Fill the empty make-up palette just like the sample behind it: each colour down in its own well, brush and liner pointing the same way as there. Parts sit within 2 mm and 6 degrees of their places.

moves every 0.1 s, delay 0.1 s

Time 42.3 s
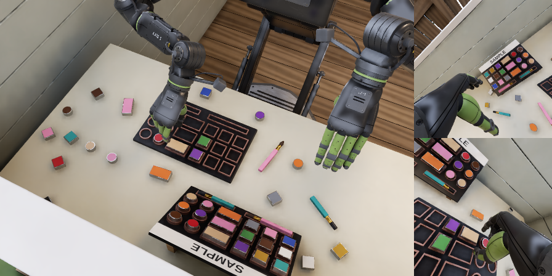C557 R473722393498600501446499416026t515518624i515575625m506543573r490540565l478540558e447685477 L559666352500600500547500588096t515512623i521394624m504394625r487393622l472396602e630663390

R449497504500504500500e486493520
R449498504500504500500e488493518
R449498504499505500500
R449499504499505500500
R449500505499504500500
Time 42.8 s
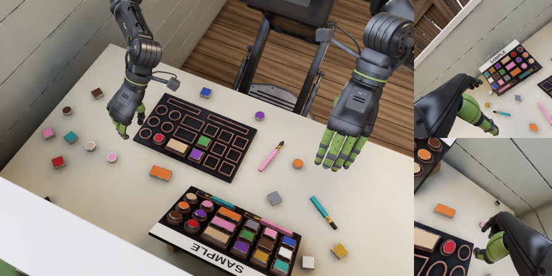C557 R445721395499600500439499421026t515518624i515575625m506543574r490540566l479539559e440681488 L559666352500600500547500588096t515512623i521394624m504394625r487393622l472396602e630663390

R449501504499504500500
R450502504500505500500
R450503504500505500500
R451504504499504500500e498494500
R455505504499504500500
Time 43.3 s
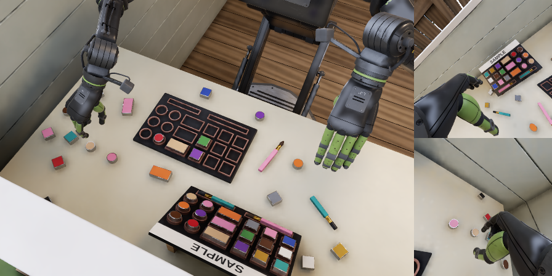C557 R418723397500600501433500426026t515518624i515575625m506543574r490540566l479539559e437680493 L559666353500600500547500588096t515512623i521394624m504394625r487393622l472396602e630663390

R461506503499504500500
R472509502499503500500
R481509502
R491507502
R497503501
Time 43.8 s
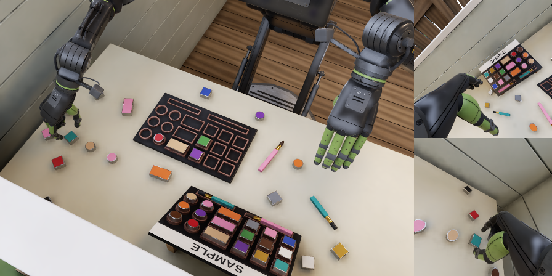C557 R401728398501600500429500429026t515518624i515575625m506543574r490540566l479539559e438679491 L559666353500600500547500588096t515512623i521394624m504394625r487393622l472396602e630663390

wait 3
R501499501
hold
R502499501
hold
hold
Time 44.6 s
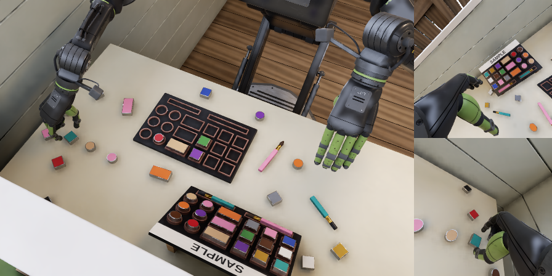C557 R401729398500600499429500429026t515518624i515575625m506543574r490540566l479539559e438679491 L559666353500600500547500588096t515512623i521394624m504394625r487393622l472396602e630663390

hold
R501506500500499500500
R501513499t501505500i500496500
R501514499500499500500
R501509500t500505500i500496500
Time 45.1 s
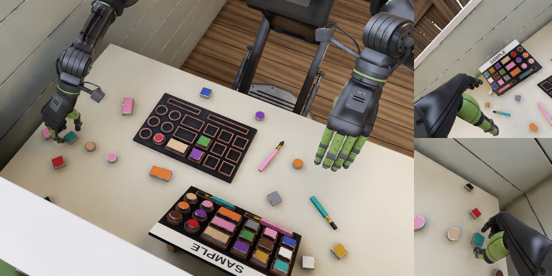C557 R401732398500600500430500428023t515520625i515573625m506543574r490540566l479539559e438680490 L559666353500600500547500588096t515512623i521394624m504394625r487393622l472396602e630663390

R501505501t500505500i500496500
Rt500504500i500496500
Rt500505500i500496500
R500499501t500505500i500495500
Rt500503499i500497499
R501498501t501507498i501493498m500500498r500500498l500500499
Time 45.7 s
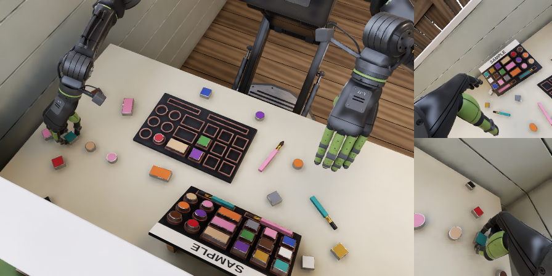C557 R401735397500600500430500428014t515526625i515568626m506543574r490540566l479539559e439682490 L559666353500600500547500588096t515512623i521394624m504394625r487393622l472396602e630663390

R501492501t501511497i502489497m500500497r500500497l500500497
R502484501i501489497m500500497l501500497
R510478499499499500500t501511497m500500497r500500497
R520478496499498500500m500500497r499500497l501501498
R535480493499497500500m500500497l500500498
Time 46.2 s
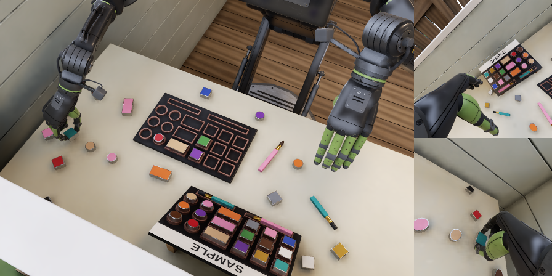C557 R404728397500600499431499427013t515527624i515567625m506544570r491540562l479539556e438680491 L559666353500600500547500588096t515512623i521394624m504394625r487393622l472396602e630663390

R547482490498497500500m500500497r500500497l500500498e500499500
R553486489497496500500m500500497l500500498e501500497
R553490489497496500500m500500497r500501497l500501498e503502493
R554493489498496499500e506504489
R555495488498495499500t500511498m500501498l500501498e508506486
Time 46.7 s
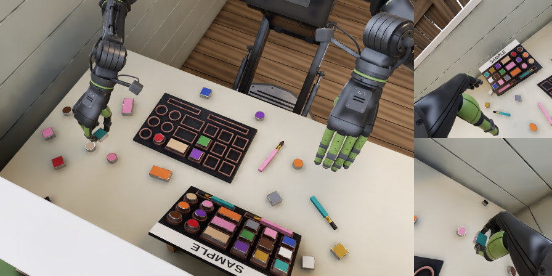C557 R429721391500600494436495423013t515527624i515567625m506544565r490541558l479540553e438680491 L559666353500600500547500588096t515512623i521394624m504394625r487393622l472396602e630663390

R554495488497495499500e509507484
R554497488497496499500m500501498r500501499l500501499e511507482
R554497489498496499500
R555498488498496499500
R554500488497496499500t501511497r499501499
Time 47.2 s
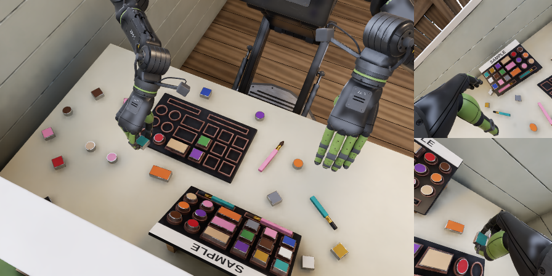C557 R458719383502599489442493419014t515527625i515567625m506545563r490542557l478541551e443683482 L559666353500600500547500588096t515512623i521394624m504394625r487393622l472396602e630663390

R554500488497495499500
R554501489497495499500e520506476
R553502489497496500500e522506476
R552503489497496500500e525507476
R553505489498496499500e527507477
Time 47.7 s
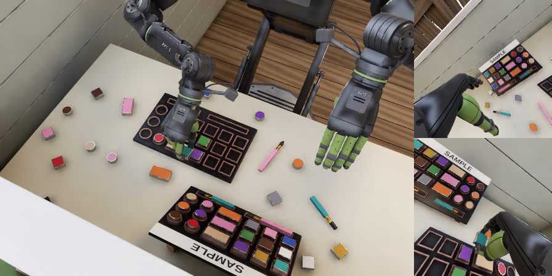C557 R488720376504599484449488415014t515527624i515567625m506545562r489542556l478541551e453688470 L559666352500600500547500588096t515512623i521394624m504394625r487393622l472396602e630663390

R548506490498496499500e526507480
R541507491497497499500e524507484
R530509494498498499500
R521509497499498499500
R511507499
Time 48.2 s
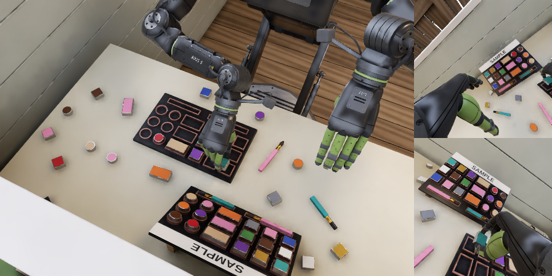C557 R510725371506598481453486413014t515527624i515567625m506545562r489542556l478541551e466691460 L559666352500600500547500588096t515512623i521394624m504394625r487393622l472396602e630663390

R503504500499500500500
hold
hold
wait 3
R499498501
R498498502
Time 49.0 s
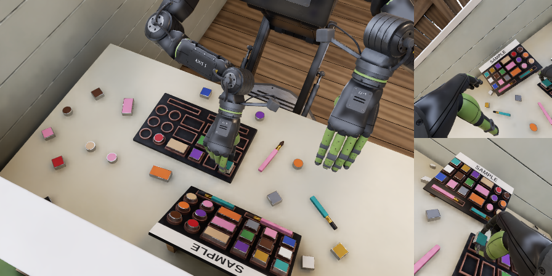C557 R511727370506598481454486413014t515527624i515567625m506545562r489542556l478541551e468693460 L559666352500600500547500588096t515512623i521394624m504394625r487393622l472396602e630663390

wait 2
R500499501
R500500501
R501503502500499500500
R502506503
R501507502
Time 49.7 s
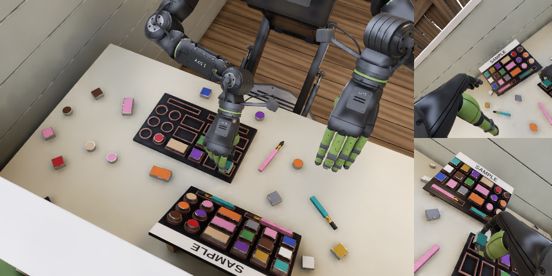C557 R511727370506598481454486412014t515527624i515567625m506545562r489542556l478541551e468693460 L559666352500600500547500588096t515512623i521394624m504394625r487393622l472396602e630663390

R500507502
R499504504
R498501506501500500500
R498500504505500502500
R499501501510500504500
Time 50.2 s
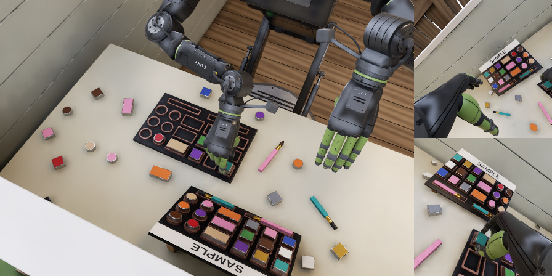C557 R512730372506598481455486412014t515527624i515567625m506545562r489542556l478541551e468695461 L559666352500600500547500588096t515512623i521394624m504394625r487393622l472396602e630663390

R501502498513500506500
R501502498513500507500t499507498i501491498
R500500498509500505500t500503500i501497500
R499499499t500499500i500501500
Rt501497500i500503500
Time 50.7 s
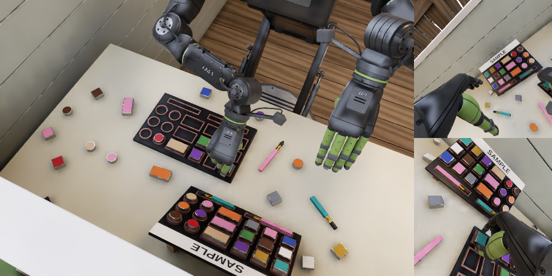C557 R512731371498600501455500411014t515527624i515568625m506545562r489542556l478541551e475690454 L559666352500600500547500588096t515512623i521394624m504394625r487393622l472396602e630663390

Rt500496500i499504500
Ri500503500
Rt500497500i500501500m500500501r500500501l500500501
Rt500497500
Rt500496500
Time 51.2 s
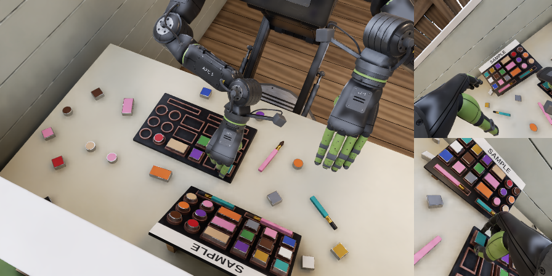C557 R511732371497600501455500411019t516524624i515572625m506545563r489542556l478541551e475690453 L559666352500600500547500588096t515512623i521394624m504394625r487393622l472396602e630663390

hold
Rt500496500
Rt500496500
hold
Rt500495501
hold
R500499501
Rt500495501
R500497501t500495501
R500494501
R500489501t500495500
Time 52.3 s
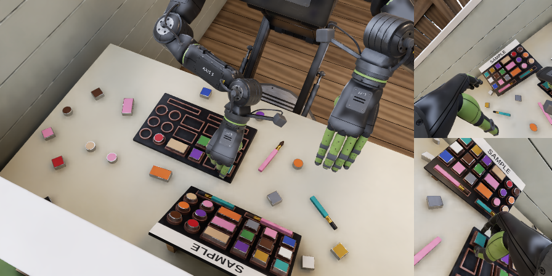C557 R512731371497600501455500411023t516520625i515572625m506545563r490542557l478541552e475689453 L559666352500600500547500588096t515512623i521394624m504394625r487393622l472396602e630663390

R500485501t500501500m500499504r500500502l500500502
R493484504i500501500m500500506l501498505e493491499
R482485509i500502500m500500506r500498506l501499504e483492505
R468488514m500500506e473496514
R457491519m500499505r500500503l500500502e467499522
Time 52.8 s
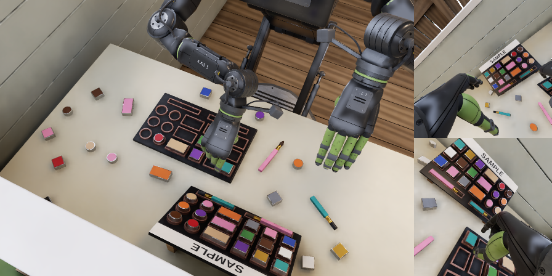C557 R507724373497600501455500411024t516520625i515573625m506544570r490541561l478540556e471686454 L559666352500600500547500588096t515512623i521394624m504394625r487393622l472396602e630663390

R450493522r500500502e464499528
R448494523r500500502l500500502e464497531
R449496522500500499500
R449497522r500500502l501500501
R449497523
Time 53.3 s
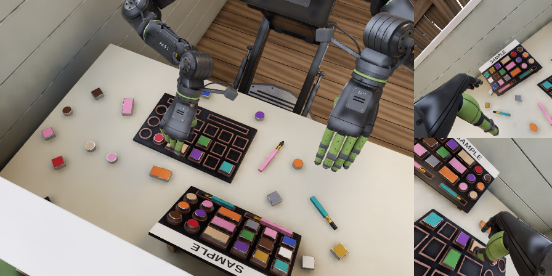C557 R480721384498600501455500411024t516520625i515574625m506543574r490541565l478540559e453685469 L559666352500600500547500588096t515512623i521394624m504394625r487393622l472396602e630663390

R449497523m500500501l501499501
R449498523e477492536
R449499522499500500500e480491535
R449499522e483492534
R449500523500501499500e486492533
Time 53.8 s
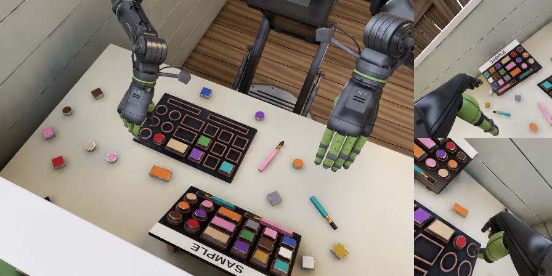C557 R453721396498600500455499411024t516520625i515574625m506543574r490540566l479539560e440682489 L559666353500600500547500588096t515512623i521394624m504394625r487393622l472396602e630663390

R449500522
R449500522
R450501522
R450501522499500500500
R450503522
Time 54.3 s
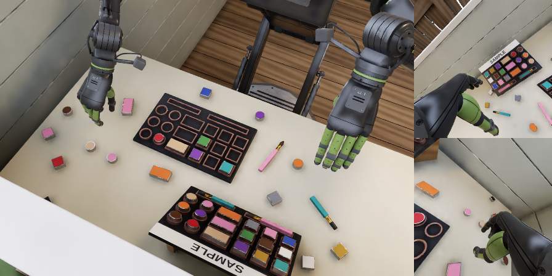C557 R425722408499600500455500411024t516520625i515574625m506543574r490540566l479539560e434678505 L559666353500600500547500588096t515512623i521394624m504394625r487393622l472396602e630663390

R450504522
R453504521
R458506519500500500500
R466507515
R475508511
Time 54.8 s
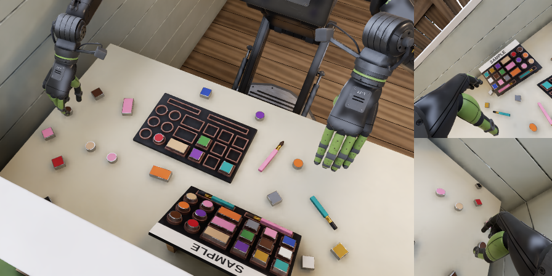C557 R400725419500600500455500411024t516520625i515574625m506543574r490540566l479539560e433676514 L559665353500600500547500588096t515512623i521394624m504394625r487393622l472396602e630663390

R485507507499500500500
R494504504
R499501502e499498499
R501500501
hold
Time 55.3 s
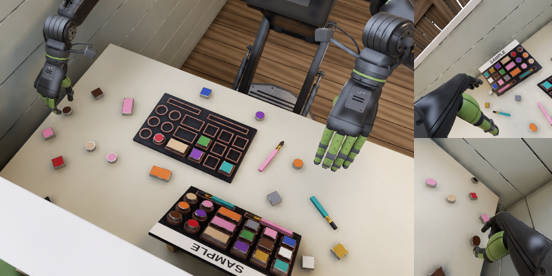C557 R394729421500600499455500411024t516520625i515574625m506543574r490540566l479539560e433676514 L559666353500600500547500588096t515512623i521394624m504394625r487393622l472396602e630663390

hold
hold
hold
R502498499
hold
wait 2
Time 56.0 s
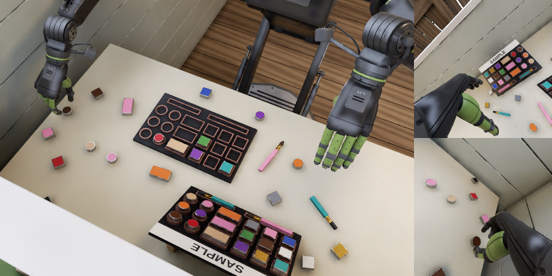C557 R394729421500600499455500411024t516520625i515574625m506543574r490540566l479539560e433676514 L559665353500600500547500588096t515512623i521394624m504394625r487393622l472396602e630663390

R501506500
R501513500t499506500i500495500
R501514500
R501509501t500506499
R501505500t500506500i500495500
